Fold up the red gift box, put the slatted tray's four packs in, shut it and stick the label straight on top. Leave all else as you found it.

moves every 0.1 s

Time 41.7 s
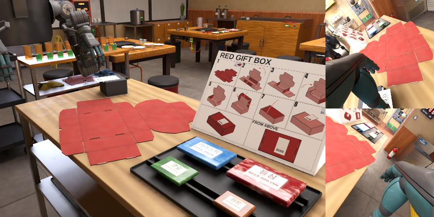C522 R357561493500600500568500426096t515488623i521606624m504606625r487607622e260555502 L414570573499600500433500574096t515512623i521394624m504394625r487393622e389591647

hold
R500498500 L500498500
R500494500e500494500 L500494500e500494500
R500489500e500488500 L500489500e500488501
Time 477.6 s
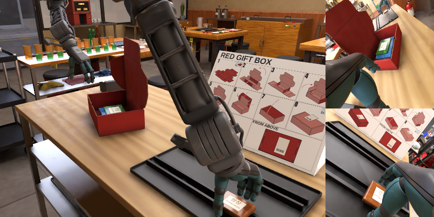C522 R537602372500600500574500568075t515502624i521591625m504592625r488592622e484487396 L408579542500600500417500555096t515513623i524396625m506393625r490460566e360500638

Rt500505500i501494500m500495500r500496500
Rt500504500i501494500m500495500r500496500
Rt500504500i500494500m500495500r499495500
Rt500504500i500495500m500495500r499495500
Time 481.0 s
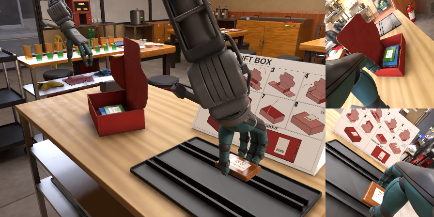C522 R537576372500600500574500568049t515513624i521577625m504577625r487577622e488459395 L408560542500600500417500555096t515513623i524396625m506393625r490460566e359482638

R499482500e500481500 L500482500e500481500
R500482500e499481500 L500482500e500481500
R500485500e497487500 L500486500e501483499
Re496494500 L500493499e502489499
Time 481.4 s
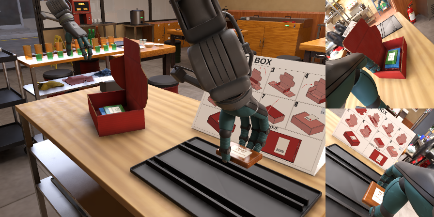C522 R537570372500600500574500568049t515513624i521577625m504577625r487577622e487452395 L408553542500600500417500555096t515513623i524396625m506393625r490460566e359475638

hold
hold
hold
hold
hold
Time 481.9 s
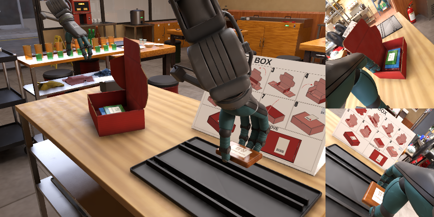C522 R537570372500600500574500568049t515513624i521577625m504577625r487577622e487452395 L408553542500600500417500555096t515513623i524396625m506393625r490460566e360474638

hold
hold
hold
hold
Rt501528494
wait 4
R486501514500502499500
R470504529500505499500
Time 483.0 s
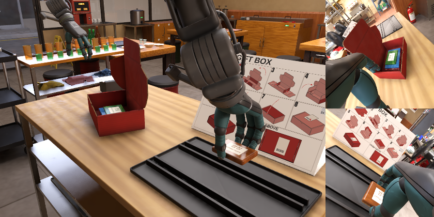C522 R533570376501600500575499566049t515513624i521577625m504577625r487577622e488449395 L408553542500600500417500555096t515513623i524396625m506393625r490460566e360474638

R460506536500506500500
R459505536500506501500
R460504535500507500500
R460504535500507500500
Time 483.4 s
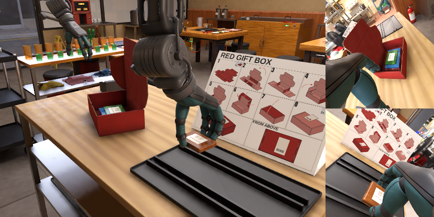C522 R515572391500600500581500558049t515513624i521577625m504577625r487577622e495439398 L408553542500600500417500555096t515513623i524396625m506393625r490460566e360474638

R459505536500507500500
R460505536500506500500
R461505536500506500500t502527494i499484497m500492498
R460505536500506500500
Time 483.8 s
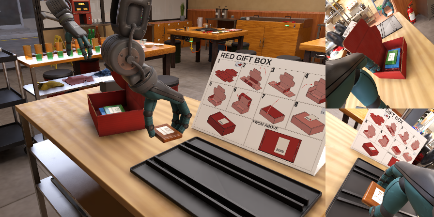C522 R498574407500600500586500551049t515513624i521577625m504577625r487577622e495439398 L408553542500600500417500555096t515513623i524396625m506393625r490460566e360474638

R460505536501506500500
R460505536501506500500
R461505537500506501500
R463505538500506501500
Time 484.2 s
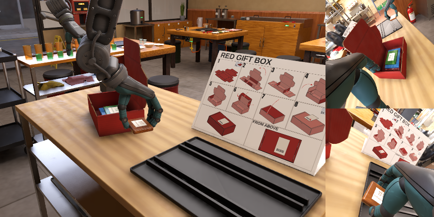C522 R481576422500600500590501543049t516513624i521577625m504577625r487577621e489444395 L408553542500600500417500555096t515513623i524396625m506393625r490460566e360474638

R467504540500505500500e481521494
R470504542500504500500
R475503545
R477502545500502500500
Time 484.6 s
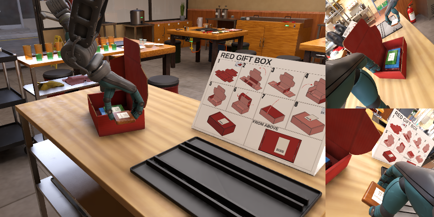C522 R469578441500600500592500538049t516513624i521577625m504577625r487577621e480453392 L408553542500600500417500555096t515513623i524396625m506393625r490460566e360474638

R481502546
R484502547
R486502548
R486502548t500527495
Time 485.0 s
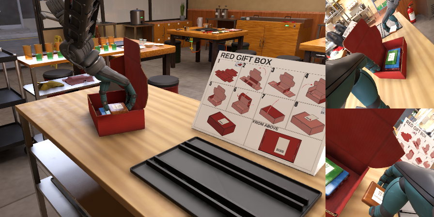C522 R463579461500600500593500537049t516513624i521577625m504577625r487577621e470465393 L408553542500600500417500555096t515513623i524396625m506393625r490460566e360474638

R486502548
R487501548
R487501548
R488502547
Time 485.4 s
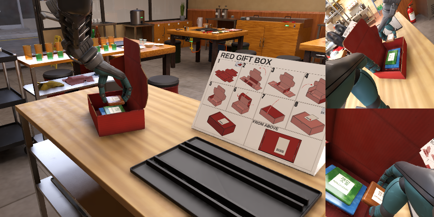C522 R458579479500600500593500537049t516513624i521577625m504577625r487577621e458479398 L408553542500600500417500555096t515513623i524396625m506393625r490460566e360474638

R488503543
R489504539
R489505536 L500500500
R491506532
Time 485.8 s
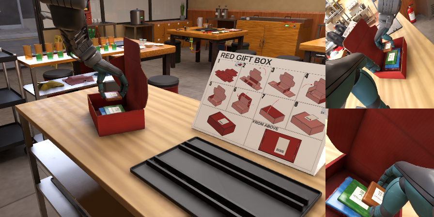C522 R452581498500600500593500537049t516513624i521577625m504577625r487577621e449491407 L408553542500600500417500555096t515513623i524396625m506393625r490460566e360474638

R494504520
hold
R500500500
L500500500
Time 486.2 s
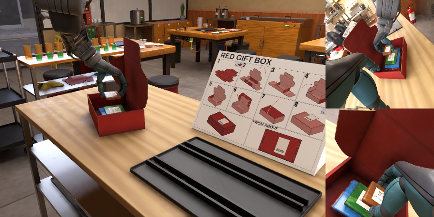C522 R451582501500600500593500537049t516513624i521577625m504577625r487577621e447494410 L408553542500600500417500555096t515513623i524396625m506393625r490460566e360474638

hold
hold
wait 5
Rt499528495
hold
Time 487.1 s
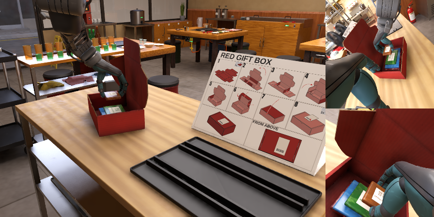C522 R451582501500600500593500537049t515512624i521577625m504577625r487577621e447494410 L408553542500600500417500555096t515513623i524396625m506393625r490460566e359474638

hold
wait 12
Rt502528495
hold
hold
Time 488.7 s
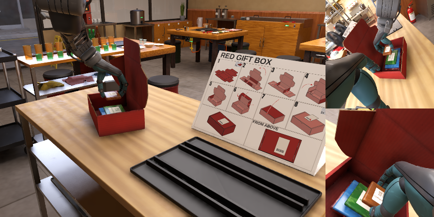C522 R451582501500600500593500537049t515512624i521577625m504577625r487577621e447494410 L408553542500600500417500555096t515513623i524396625m506393625r490460566e359474638

hold
hold
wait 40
R501511502
R501522505
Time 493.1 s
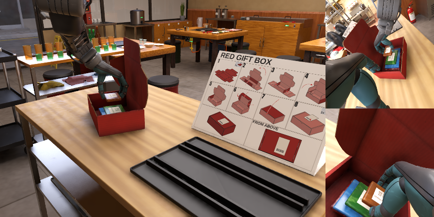C522 R452584501500600500593500537049t515512624i521577625m504577625r487577621e446495411 L408553542500600500417500555096t515513623i524396625m506393625r490460566e359474638

R500527505
R500525502
R500521499
R500515500
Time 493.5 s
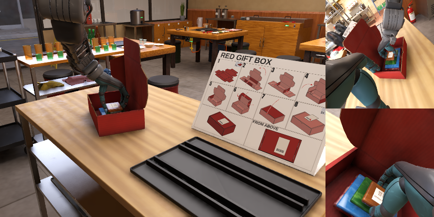C522 R452594502500600500593500537049t515512624i521577625m504577625r487577621e445499416 L408553542500600500417500555096t515513623i524396625m506393625r490460566e359474638

R500508500
hold
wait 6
Rt500514498i500493499m500496499r500498500
Rt500499500i500499500m500499500r500499500
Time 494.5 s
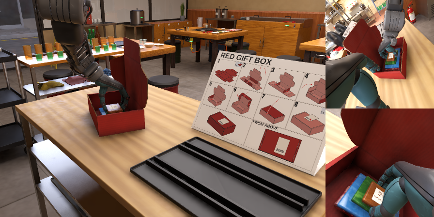C522 R452596503500600500593500537050t515512624i521577625m504577625r487576621e445499417 L408553542500600500417500555096t515513623i524396625m506393625r490460566e359474638

Rt500498500i500502500m500502500r500502500
Rt500497500i500505500m500505500r500505500
Rt500493500i500512500m500512500r500512500
Rt500493500i500514500m500513500r500511500
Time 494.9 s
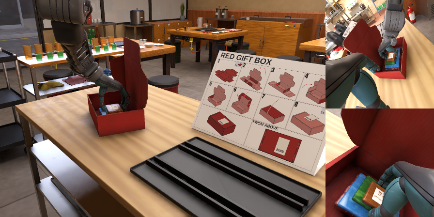C522 R452596503500600500593500537059t515507624i521580625m504582625r487582622e445499417 L408553542500600500417500555096t515513623i524396625m506393625r490460566e359474638

Rt500497500i500513500m500512500
Ri500509500m500508500
R500492499t500502500i500505500m500506501
R499476499i500498500
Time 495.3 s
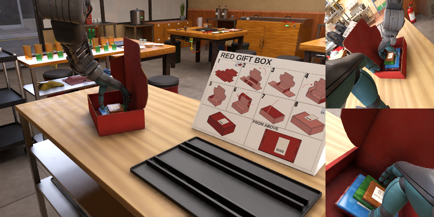C522 R452594502500600500593500537075t515504624i521594625m504594625r487589622e445499416 L408553542500600500417500555096t515513623i524396625m506393625r490460566e359474638

R495465494i500495500m500498500
R489463486m500495500
R484466478m500495500
R480468472
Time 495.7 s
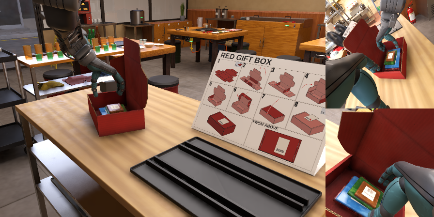C522 R447578496500600500593500537070t515505624i521589625m504590625r487589622e446491408 L408553542500600500417500555096t515513623i524396625m506393625r490460566e359474638

R483476477
R492489488
R499498498
hold
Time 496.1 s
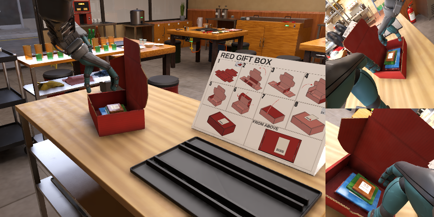C522 R443574491500600500593500537070t515505624i521589625m504589625r487589622e446486403 L408553542500600500417500555096t515513623i524396625m506393625r490460566e359474638

hold
hold
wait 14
R500498500 L500498500
R500493500e499493500 L500493500e500492500
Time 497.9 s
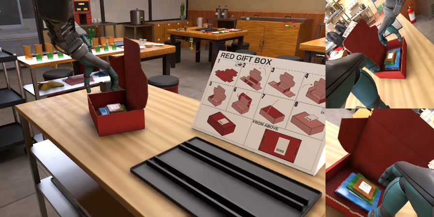C522 R443574491500600500593500537070t515505624i521589625m504589625r487589622e446486403 L408553542500600500417500555096t515513623i524396625m506393625r490460566e359474638

R500485500e499484500 L500485500e501484500
R500478500e500478500 L500479500e500478500
R500474500e501477499 L500474500e499476501
R500475500e500477499 L500474500e499477501
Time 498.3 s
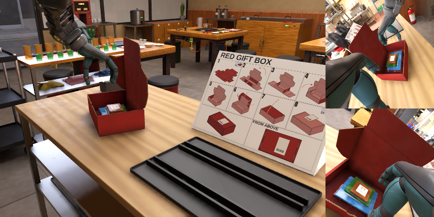C522 R443567491500600500593500537070t515505624i521589625m504589625r487589622e446478402 L408546542500600500417500555096t515513623i524396625m506393625r490460566e359465638

R500477500e500478499 L500477500e499478500
R500479500e500479500 L500479500e500479500
R500479500e500479500 L500479500e500479500
R500480500e500480500 L500480500e500479500
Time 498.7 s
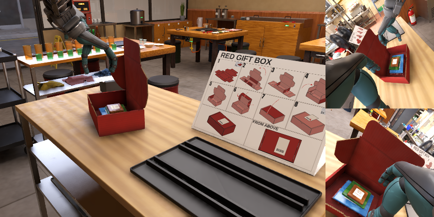C522 R443556491500600500593500537070t515505624i521589625m504589625r487589622e446468402 L408534542500600500417500555096t515513623i524396625m506393625r490460566e359456638

R500482500e500480501 L500483500e501480500
R500488500e499484502 L500489500e502484499
hold
R500500500 L500499500
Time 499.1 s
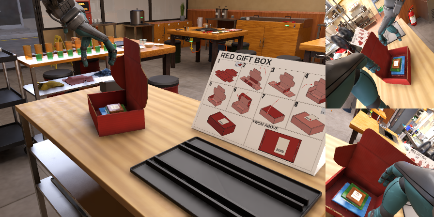C522 R443550491500600500593500537070t515505624i521589625m504589625r487589622e446462403 L408529542500600500417500555096t515513623i524396625m506393625r490460566e360450638

hold
hold
hold
hold
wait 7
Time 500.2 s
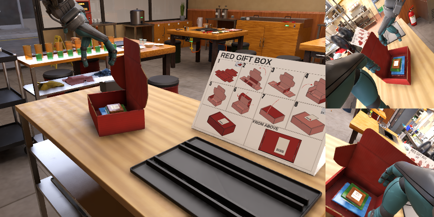C522 R443550491500600500593500537070t515505624i521589625m504589625r487589622e446462403 L408529542500600500417500555096t515513623i524396625m506393625r490460566e360450638

B499501507
B499502523
B500502540
B500502551
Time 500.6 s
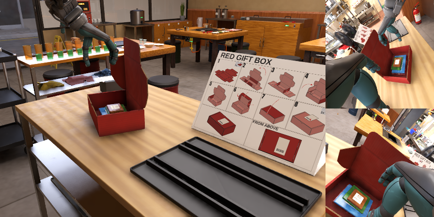C522 R445550495500600500590500544070t515505624i521589625m504589625r487589622e452462406 L405529543500600500412500548096t515513623i524396625m506393625r490460566e352450635

B500502550
B500502539
B500501520
hold
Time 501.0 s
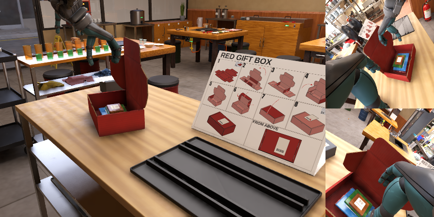C522 R446551499500600500585500553070t515505624i521589625m504589625r487589622e463462412 L402529543500600500408500540096t515513623i524396625m506393625r490460566e338450629

hold
hold
hold
hold
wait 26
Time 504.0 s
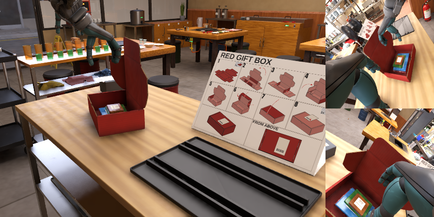C522 R446550498500600500585500553070t515505624i521589625m504589625r487589622e463462412 L402529543500600500408500540096t515513623i524396625m506393625r490460566e338450629

R508480497501504497500t500505500i500494500m500495500r500495500 L508515496502507498500t500491502i500504501m500506501
R515461495503508494500t500512500i500487500m500488500r500488500 L515529492503515497500t500482502i500512501m500513501
R521453493504510493500t500501500i500498500m500499500r500494500 L520536489503518496500i500510500m500512500
R522456496504509493500t500508500i500495501m500498500r500494500 L518535491504518497500t500488500i500506499m500511500
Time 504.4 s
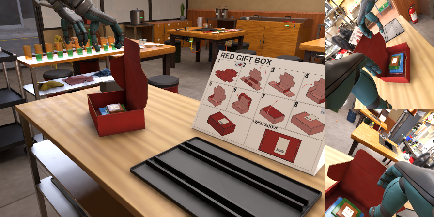C522 R452535497508600504590492543057t515511624i521582625m504583625r487581622e465457408 L408541539505600504418502558074t515496625i523408626m506406626r490460566e346457628

R528465500503507493500t500503500i500496500m500495500r500497500 L518535491504518497500t500490500i500507499m500511500e538520498
R535476506503506493500i500495500m500495500 L519535491503518496500t500487500i500510500m500512500e540518497
R538488511503503493500t500502500m500495500 L519535491503518496500t500488500i500510500m500512500e540516495
R536496513502501494500t501509499i500495500 L518535491504518497500t500490500i500511500m500512500e540515492
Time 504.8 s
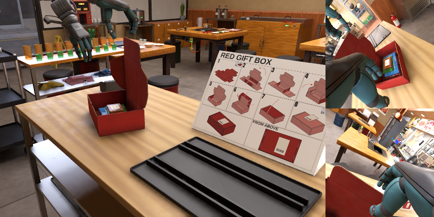C522 R467526499518598507591481536047t515516624i521577625m504578625r487578622e470454407 L416556535513599507437503577048t515482625i523419626m506421626r490460566e362465627

R524500509t500502500i500499500 L520536489504517497500t500491500i500511500m500512500e541515489
Rt500499500 L520537488503517496500t500496500i500512500m500506500e541516485
R500500500i500502500 L521537484503515496500t500497500i500506500m500506500
L521535482503512497500t500500499i500501499m500502499
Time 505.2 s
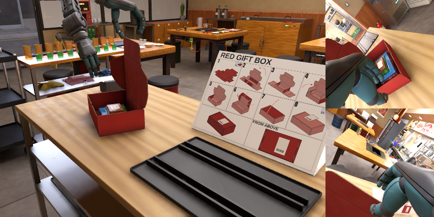C522 R471526501519598507591479536044t515517624i521576625m504577625r487578622e472455408 L425572529521598508456502590030t515476625i523431626m506431626r490460566e379472620

R500500500 L522533478503509497500t501492498i500503499m500505498r500500499
L520530479503507498500t500500499i500501500m500501500r501500500
R500500500 L512518486t500494499i500504500m500503500r500500499
L504506495501501499500t501488497i499507498m500506498r500500497
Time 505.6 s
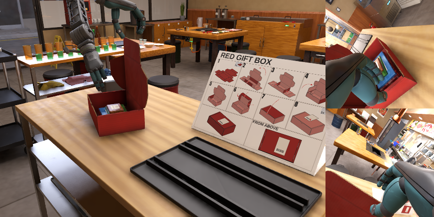C522 R471526501519598507591479536045t515517624i521577625m504577625r487578622e472455408 L432582521524597509464500593025t515473623i523432625m506433625r490460565e389478609

Lt502483496i499509498m499508497
Lt500505502i501498501m500497501r500500502
hold
hold
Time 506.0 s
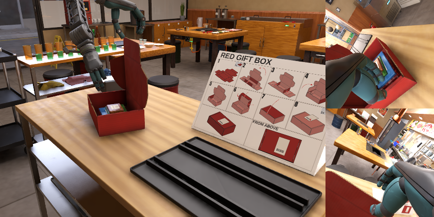C522 R471526501519598507591479536045t515517624i521577625m504577625r487578622e472455408 L431582522524596510464500593022t516471624i524434625m506433625r490460566e389479609

R501505500t500511500i500490500m500490500r500489500 L500503500t499511500i500492500m500492500
R501510501t500507500i500497500m500498500r500494500 L501508499t500508500m500494500
R501513501t500503500i500497500m500496500 L501512499
R501513501t500504500i500496500m500495500r500496500 L502515499t500502500
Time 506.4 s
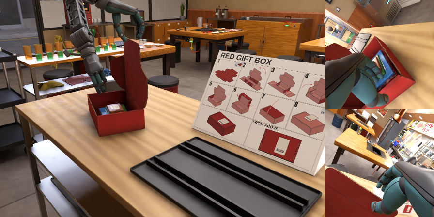C522 R472531501519598507591479536033t515523624i521572625m504572626r487571622e471456409 L432586521524597510464500593037t515479624i524427625m506427625r490459566e388480607

R502513501t501509498i500493499m500496499r500496500 L504519501
R502512501500501500500t500504500i500496500m500496500 L505522502
R502512501t500506499i500497499m500497499 L505524503
R501512501t501512497i500493498m500495499 L505523502
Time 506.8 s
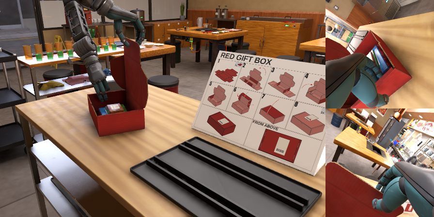C522 R472536502519598507591479535020t515531624i521565625m504566625r487567622e470458410 L434595522524597510464500593038t515479624i524427625m506427625r490459566e387483600

R501508500t500498500i500500501m499500500 L504514501
Ri500503501m500502501
Ri500504501
hold
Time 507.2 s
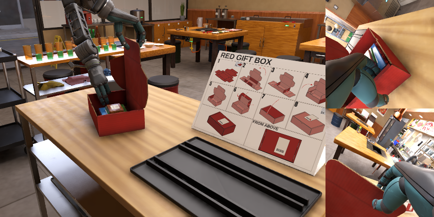C522 R473537502519598507591479535023t515528624i521566625m504566625r487567622e470459410 L435597522524597510464500593038t515479624i524427625m506427625r490459566e387485597

Rt500503501i500495500m500495500r500495500 Lt500495500i500505500m500505500
Ri500496500
Rt500504500i500495500m500495500r500495500 Lt500495500i500505500m500505500
Rt500505500i500495500m500495500r500494500 Lt500496500i500505500m500505500
